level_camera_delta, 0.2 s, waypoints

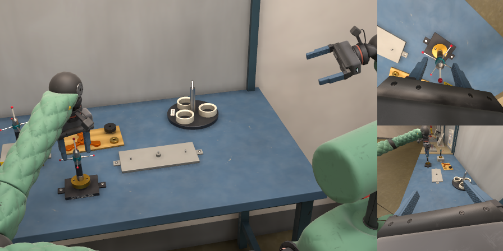R 384 721 1438, -96 28 -9, -16 -26 95, 110. L -336 866 1210, 0 100 -1, -85 -1 -52, 60. Camera 1863, -1 54 84, 100 1 0

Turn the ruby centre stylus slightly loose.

R500500500 L501495500500500500500
